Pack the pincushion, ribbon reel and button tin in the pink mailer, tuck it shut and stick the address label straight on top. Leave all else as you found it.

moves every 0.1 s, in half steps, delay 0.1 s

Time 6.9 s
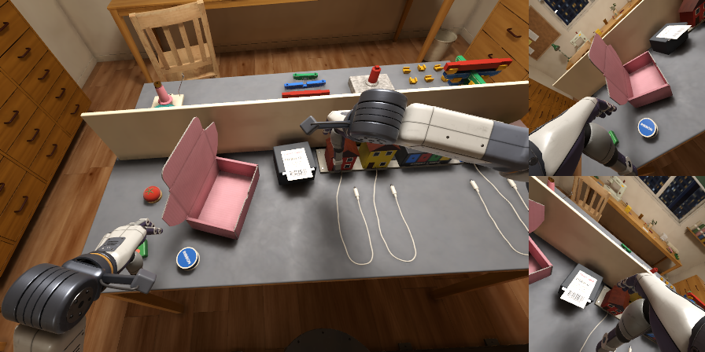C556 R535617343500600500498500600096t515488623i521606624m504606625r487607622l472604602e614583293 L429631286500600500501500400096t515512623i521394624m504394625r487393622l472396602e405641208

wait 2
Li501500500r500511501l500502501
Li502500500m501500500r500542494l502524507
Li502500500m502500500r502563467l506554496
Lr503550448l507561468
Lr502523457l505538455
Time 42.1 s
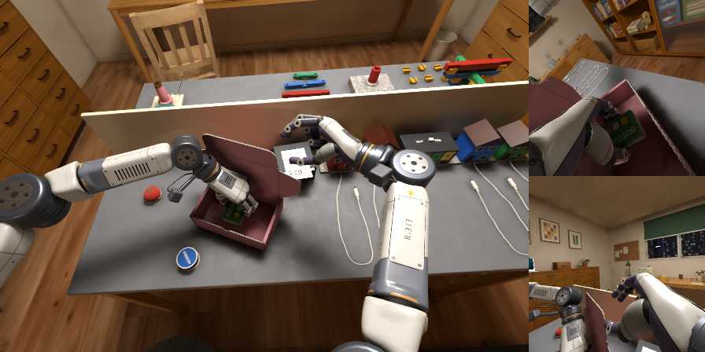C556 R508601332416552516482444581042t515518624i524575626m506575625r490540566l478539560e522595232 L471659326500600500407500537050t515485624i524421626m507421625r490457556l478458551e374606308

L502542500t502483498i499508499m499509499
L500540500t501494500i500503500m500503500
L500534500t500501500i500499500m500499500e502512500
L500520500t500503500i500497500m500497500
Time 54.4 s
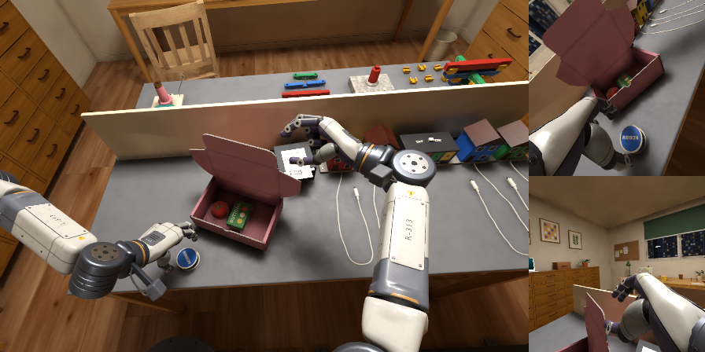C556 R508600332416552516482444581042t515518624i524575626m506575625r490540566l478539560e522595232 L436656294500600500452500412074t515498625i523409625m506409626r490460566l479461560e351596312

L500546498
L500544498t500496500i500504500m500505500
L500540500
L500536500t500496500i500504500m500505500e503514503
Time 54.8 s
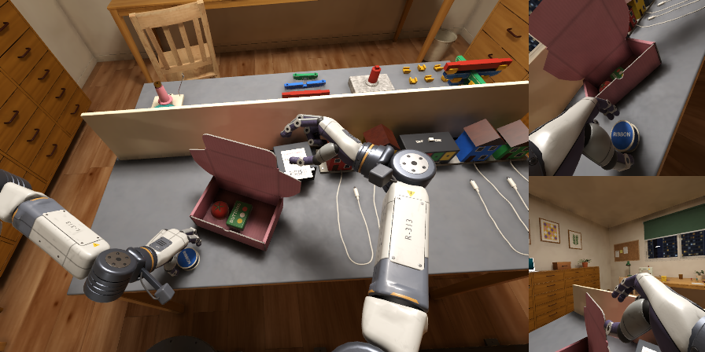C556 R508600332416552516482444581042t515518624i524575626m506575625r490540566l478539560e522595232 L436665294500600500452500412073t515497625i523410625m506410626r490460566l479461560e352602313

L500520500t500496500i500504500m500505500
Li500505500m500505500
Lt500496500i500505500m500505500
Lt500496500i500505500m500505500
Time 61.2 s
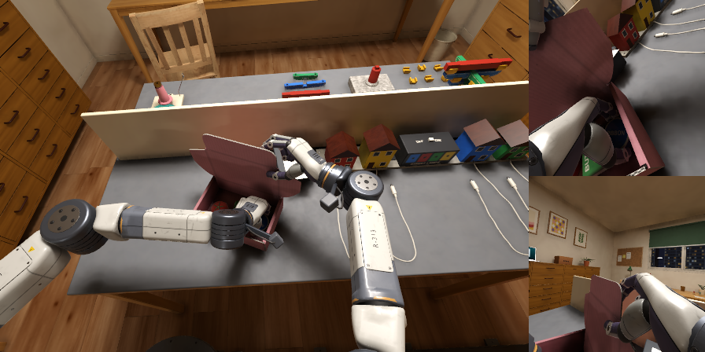C556 R495618336421555528475430567042t515518624i524575626m506575625r490540566l478539560e525604229 L486669318500600501462501408045t515486625i524427625m506427625r490457556l478458551e393619299

R497496493549500482500
R496498491547498482500
R498500489545500483500t499501500
R496502489545500483500t497502500
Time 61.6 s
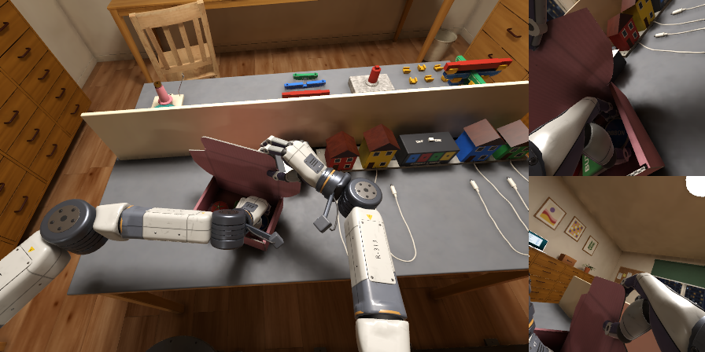C556 R494618335428553545465417544043t517517624i523575626m506575625r490540566l478539560e527607226 L486669318500600501462501408045t515486625i524427625m506427625r489457556l478458551e393619299

R496502489545500483500t495503500
R496504489545498481500t493503500i501500500e505514489
R496506491547498482500t491504499
R496506491545498483500t489504499i502500500
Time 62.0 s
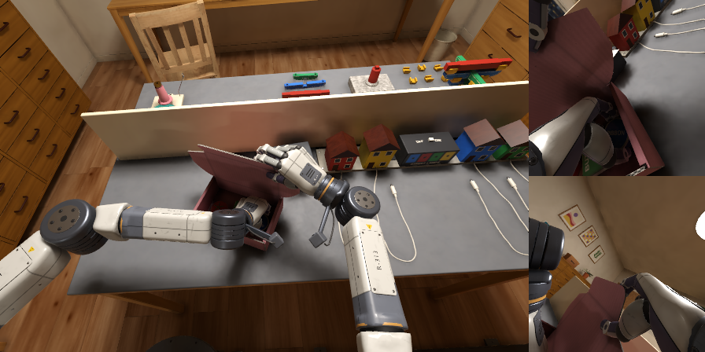C556 R494617332435546560454413517044t522517625i523575626m506575625r490540566l478539560e529611223 L486669318500600501462501408045t515486625i524427625m506426625r489457556l478458551e393619299

R495506493545500483500t488504499 L500512500
R495506493540498484500t486504499
R497506495536498487500t485504499
R498506498529498490500t484503499
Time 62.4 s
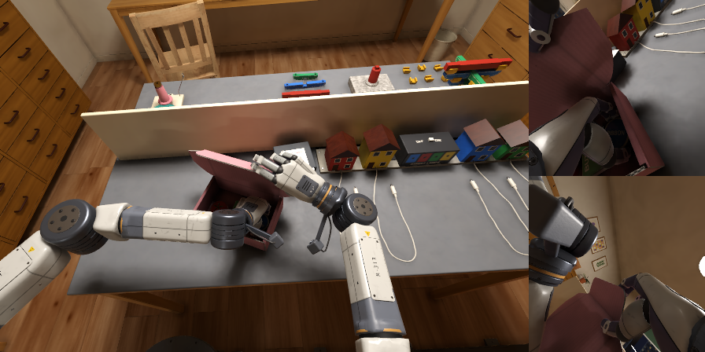C556 R493618330440534572444418491042t521518625i523575626m506575625r490540566l478539560e530616221 L486669318500600501462501408045t515486625i524427625m506426625r489457556l478458551e393619299

R500506500523500491500t485502498
R500504500514500493500t487500498
R502504502507498497500t489498499
R501502504493498503500t491496499i502499499
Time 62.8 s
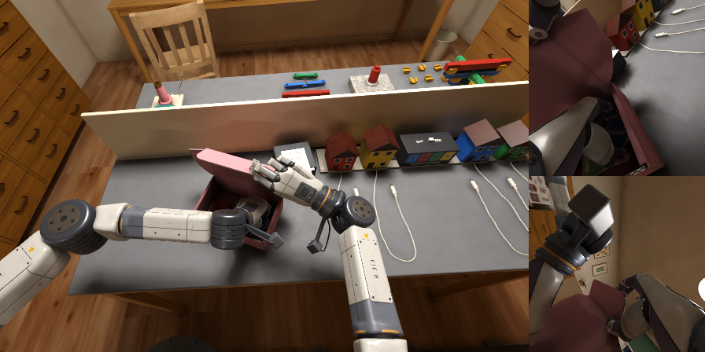C556 R492618330442526577439424479037t513523623i523576626m506575625r490540566l478539560e530618221 L486669318500600501462501408045t515486625i524427625m506426625r489457556l478458551e393619299

R503498507480498508500t492495500
R505496507466500513500t493494500
R506496510457500517500t495493501
R506498512453500518500t496492501 L500510500
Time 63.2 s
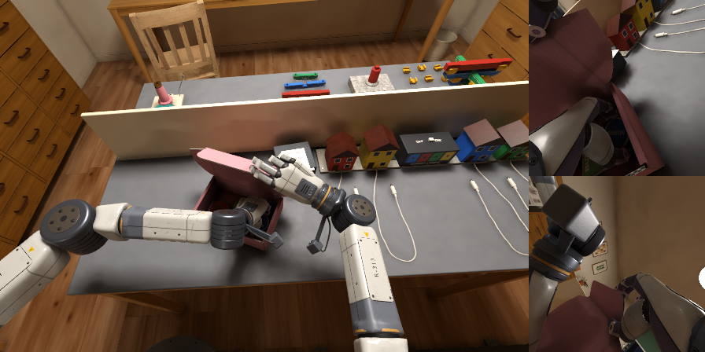C556 R492618330439532573444418489037t510523623i524575625m506575625r490540566l478539560e530616221 L486669318500600501462501408045t515486625i524427625m506426625r489457556l478458551e393619299

R506498512451500518500t498492501i501500501e497468505 L500508500t501482497i499508498m500508498
R506500512453500518500t500493501 L500506500t500494500i500503500m500503500
R506500512457500517500t502496500i500498500 L500504500t500501500i500499500m500499500
R507500506469500511500t503498500 L500500500t500503500i500497500m500497500
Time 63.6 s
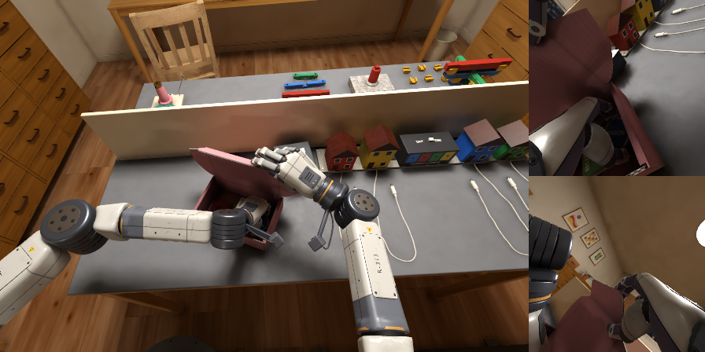C556 R493617332433547557457412522046t509515625i525577626m506575625r490540566l478539560e529610222 L486669318500600500462500408046t515487625i524426626m506426625r489457556l478458551e393619299

R508494500485500505500t503500500i499498500 Lt500505500i500495500m500495500
R512492492496500501500t504503500m500499500 L500498500t500510500i500485500m500486500r500502504l501502503
R512490490t504510499i498496500m500496499r500500499l501500498 Lt500506500i500488500m500489500r500501504l500501503
R508494493500500500500t503517497i498493499m500493498r500500497l501500497 Lt500501500i500493500r500502507l501502505
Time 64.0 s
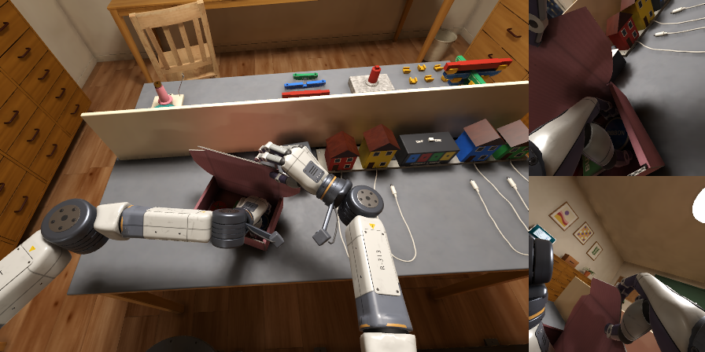C556 R495617331431550552461414532045t513515625i525575626m506575625r490540566l478539560e529609222 L486669318500600500462500408059t515493625i524419626m506419625r490458557l478459552e393619299

Rt501501500i500501500m500501500r499500500l501500500
Rt500495501r500500501l500500501 Lr500500504l500500502
Ri501505500 Lr500500502l500500502
Ri500502500 Lr500500502l501501502
